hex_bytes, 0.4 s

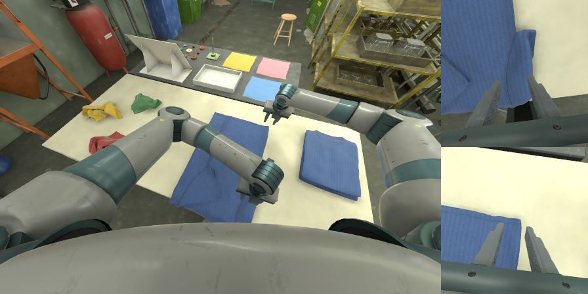R 288 650 582, 6 95 31, 94 5 -34, 41. L 120 633 138, -1 100 0, 94 1 -34, 50. Base. Head 0 58. Camera 1559, 0 85 53, 100 0 0

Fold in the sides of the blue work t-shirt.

7ED82D840800800800ADC7998608498418028009B7800800800800800
